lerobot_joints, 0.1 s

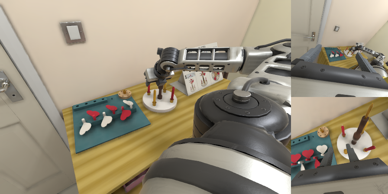R joints 80 113 -87 125 -124 59 61, 345 -544 173, 51 -39 -77, -60 -80 0, 42. L joints 62 33 12 126 -81 94 24, 344 166 500, 45 -88 -17, -86 -48 20, 110. Torso joints 417. Base. Head -58 37. Camera 86 -73 485, 43 -68 -60, -84 -54 0
{"right_j1.pos": 80.3, "right_j2.pos": 112.7, "right_j3.pos": -86.9, "right_j4.pos": 124.6, "right_j5.pos": -124.3, "right_j6.pos": 59.4, "right_j7.pos": 60.6, "right_grip.pos": 38, "left_j1.pos": 61.8, "left_j2.pos": 33.0, "left_j3.pos": 12.4, "left_j4.pos": 126.1, "left_j5.pos": -81.2, "left_j6.pos": 94.5, "left_j7.pos": 23.9, "left_grip.pos": 100, "t1.pos": 416.8, "forward.pos": 0.0, "left.pos": 0.0, "turn_left.pos": 0.0, "pan.pos": -57.6, "tilt.pos": 36.6}

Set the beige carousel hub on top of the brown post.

{"right_j1.pos": 79.1, "right_j2.pos": 106.2, "right_j3.pos": -86.6, "right_j4.pos": 117.6, "right_j5.pos": -122.5, "right_j6.pos": 55.6, "right_j7.pos": 55.2, "right_grip.pos": 38, "left_j1.pos": 61.8, "left_j2.pos": 33.0, "left_j3.pos": 12.3, "left_j4.pos": 126.1, "left_j5.pos": -81.2, "left_j6.pos": 94.5, "left_j7.pos": 23.9, "left_grip.pos": 100, "t1.pos": 416.8, "forward.pos": -0.2, "left.pos": 0.0, "turn_left.pos": 0.0, "pan.pos": -57.6, "tilt.pos": 36.6}
